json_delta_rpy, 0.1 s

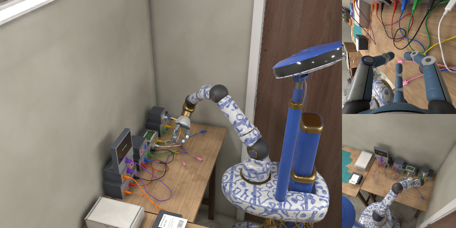R 512 -157 949, 23 71 -66, -31 -59 -74, 26, tips 0 -20 147, 18 11 146, -18 10 147. Base. Camera 140 1453 2189, 20 -82 -54, -98 -21 -4

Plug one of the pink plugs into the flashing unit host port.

{"arm": {"position": {"x": -8.2, "y": 4.3, "z": -0.7}, "rotation": {"roll": -1.2, "pitch": -0.5, "yaw": 6.1}}}
